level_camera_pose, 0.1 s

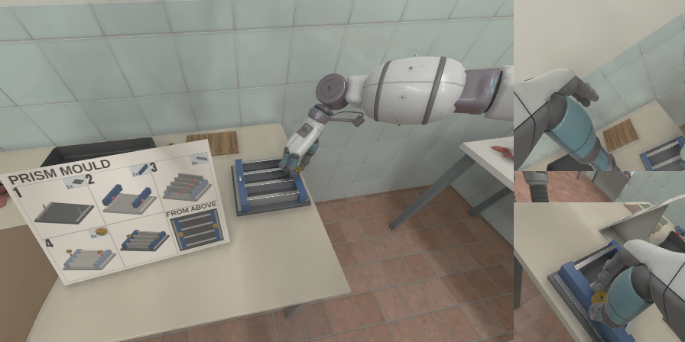R 134 501 448, 1 100 -1, -82 0 -57, 18, tips 22 36 153, 30 75 154, 6 74 155. L -36 -12 464, 0 100 0, 20 0 -98, 119, tips 22 14 152, 30 -130 154, 6 -130 154. Base. Head -11 49. Camera 576, 0 75 66, 100 0 0
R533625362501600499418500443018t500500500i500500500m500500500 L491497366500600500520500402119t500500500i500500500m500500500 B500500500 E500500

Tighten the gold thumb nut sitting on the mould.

R533625361500600499405499470003t503526492i499486495m501490496
